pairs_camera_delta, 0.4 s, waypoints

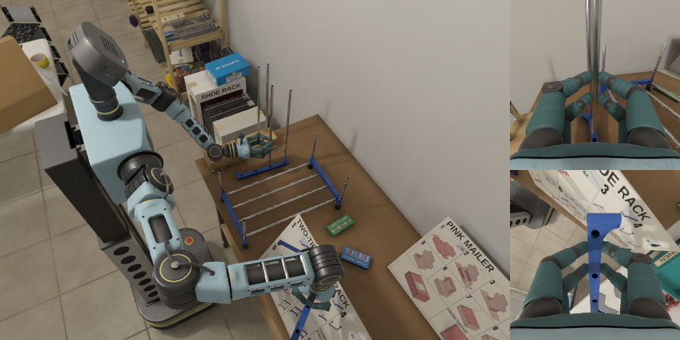R 149 330 928, 0 59 81, 90 36 -27, 11, tips 18 -14 131, 19 14 131, -19 13 131, -19 -14 130. L 57 -104 1446, 98 -16 11, 20 79 -58, 4, tips 19 10 130, 19 -10 131, -19 -10 131, -19 10 131. Base. Camera 1273, -1 -59 -81

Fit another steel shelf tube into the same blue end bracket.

R: position x=+0 y=+0 z=+0 grip=-11 thumb thumb_x=+0 thumb_y=+19 thumb_z=-9 index index_x=+0 index_y=-31 index_z=-18 middle middle_x=+0 middle_y=-30 middle_z=-18 ring ring_x=+0 ring_y=+28 ring_z=-17 | L: position x=+2 y=+4 z=+6 rotation rx=-0.5 ry=+0.1 rz=+0.1 grip=-4 thumb thumb_x=+0 thumb_y=-12 thumb_z=-6 index index_x=+0 index_y=+21 index_z=-11 middle middle_x=+0 middle_y=+19 middle_z=-10 ring ring_x=+0 ring_y=-20 ring_z=-10 | base forward=+0 left=+0 turn_left=+0.0
